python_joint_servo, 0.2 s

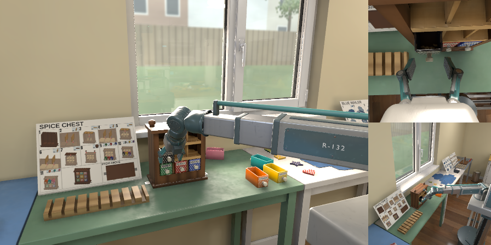R joints -39 90 85 85 -24 -63 43, 672 397 949, 58 1 -82, 2 -100 1, 66. Torso joints 640. Base. Camera -250 652 1318, 92 -31 -23, -32 -95 0
arm.servo_j([-0.679, 1.578, 0.085, 0.085, -0.412, -1.108, 0.757])
arm.gripper.move(0.066)
torso.move(0.640)
base.move(0.000, 0.000, 0.000)

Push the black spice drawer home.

arm.gripper.move(0.028)
